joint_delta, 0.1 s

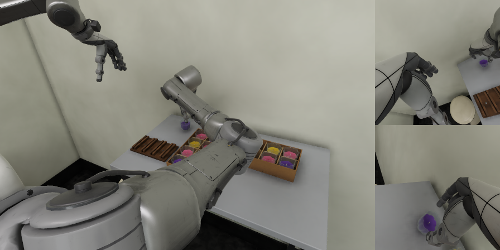R joints 66 28 -51 77 51 -67 27, 804 -51 870, 0 0 -100, 88 47 0, 38, tips 12 13 134, 16 88 136, 7 47 80, -11 44 71. L joints 103 62 -72 98 -99 81 -120, 631 135 1114, 0 0 -100, -100 0 0, 104, tips 9 10 133, 25 -112 135, 6 -113 135, -11 -113 131. Torso joints 629. Base. Camera 13 -375 1339, 80 31 -52, 33 -94 -6

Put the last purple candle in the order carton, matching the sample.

R495498498497496506499498t500502500i500497500m500500500r500500499 B500500500
